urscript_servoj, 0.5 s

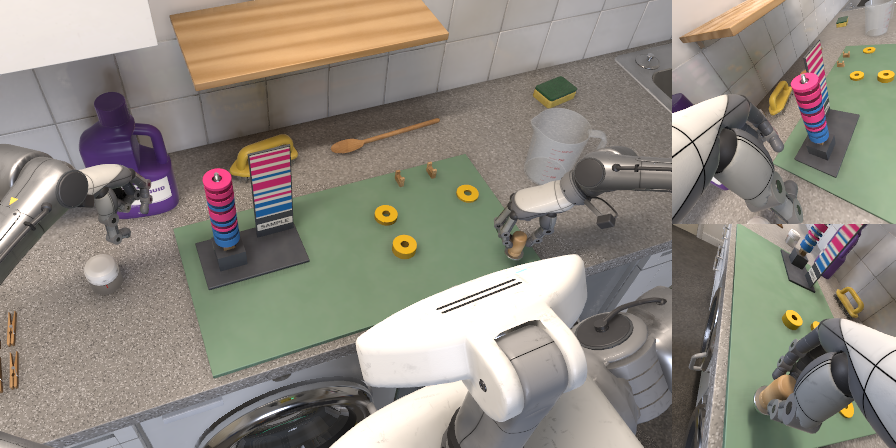R joints 53 105 -76 122 123 -32 -49, 463 -446 86, 0 0 -100, 55 84 0, 22, tips 16 33 134, 26 70 135, 7 72 135, -11 44 67. L joints 71 72 -57 104 106 -58 6, 654 233 245, -18 -19 -97, -72 69 0, 23, tips 15 -23 122, 17 -78 124, 7 -48 80, -11 -44 71. Torso joints 797. Camera -78 221 1054, 57 -28 -77, -41 -91 3
servoj([0.9291, 1.8271, -1.3266, 2.1240, 2.1391, -0.5574, -0.8484]) # right
rq_move(201) # right
set_thumb([0.016, 0.033, 0.134]) # right
set_index([0.026, 0.070, 0.135]) # right
set_middle([0.007, 0.072, 0.135]) # right
set_ring([-0.011, 0.044, 0.067]) # right
servoj([1.2315, 1.2541, -1.0007, 1.8160, 1.8517, -1.0104, 0.1113]) # left
rq_move(198) # left
set_thumb([0.015, -0.023, 0.122]) # left
set_index([0.017, -0.078, 0.124]) # left
set_middle([0.007, -0.048, 0.080]) # left
set_ring([-0.011, -0.044, 0.071]) # left
set_torso([0.797])

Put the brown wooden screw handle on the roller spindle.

servoj([1.0657, 1.6987, -1.2275, 2.2238, 1.9333, -0.6865, -0.5108]) # right
rq_move(237) # right
set_thumb([0.018, 0.057, 0.125]) # right
set_index([0.024, 0.058, 0.131]) # right
set_middle([0.006, 0.058, 0.130]) # right
set_ring([-0.011, 0.045, 0.062]) # right
rq_move(199) # left
